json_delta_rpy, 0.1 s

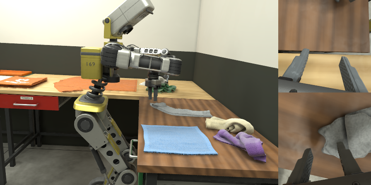R 284 94 837, 3 -6 -100, 50 -86 7, 44. L 368 291 919, -10 -46 -88, -98 22 0, 55. Base. Camera 135 -1266 1184, 5 97 -22, 100 -4 5

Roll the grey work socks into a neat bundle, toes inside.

{"right": {"position": {"x": 0.8, "y": 0.7, "z": -4.0}, "grip": 0.34}}
